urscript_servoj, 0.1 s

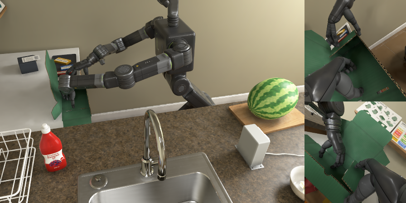R joints 60 23 -61 99 17 -67 51, 593 -23 923, 35 10 -93, 90 24 37, 96, tips 15 -11 122, 21 97 126, 4 106 125, -13 107 121, -28 104 102. L joints 83 15 -85 33 119 -70 -76, 632 110 857, 2 0 -100, -10 100 -1, 59, tips 15 -10 124, 20 -83 125, 4 -86 125, -12 -85 121, -27 -87 109. Torso joints 271. Base. Camera 493 1383 1740, -21 -78 -59, -97 25 2
servoj([1.0405, 0.3991, -1.0602, 1.7265, 0.2928, -1.1759, 0.8917]) # right
rq_move(0) # right
set_thumb([0.015, -0.011, 0.122]) # right
set_index([0.021, 0.097, 0.126]) # right
set_middle([0.004, 0.106, 0.125]) # right
set_ring([-0.013, 0.107, 0.121]) # right
set_little([-0.028, 0.104, 0.102]) # right
servoj([1.4467, 0.2606, -1.4860, 0.5674, 2.0756, -1.2153, -1.3302]) # left
rq_move(98) # left
set_thumb([0.015, -0.010, 0.124]) # left
set_index([0.020, -0.083, 0.125]) # left
set_middle([0.004, -0.086, 0.125]) # left
set_ring([-0.012, -0.085, 0.121]) # left
set_little([-0.027, -0.087, 0.109]) # left
set_torso([0.271])
set_base([0.000, 0.000, 0.0000])

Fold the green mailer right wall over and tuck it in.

servoj([1.0428, 0.3989, -1.0609, 1.7182, 0.2975, -1.1725, 0.8857]) # right
rq_move(7) # right
set_thumb([0.011, -0.007, 0.122]) # right
set_little([-0.028, 0.104, 0.103]) # right
servoj([1.4326, 0.2508, -1.4959, 0.5498, 2.0666, -1.2149, -1.3359]) # left
rq_move(87) # left
set_thumb([0.017, -0.009, 0.124]) # left
set_index([0.021, -0.089, 0.125]) # left
set_middle([0.005, -0.084, 0.126]) # left
set_base([0.000, 0.000, -0.0001])
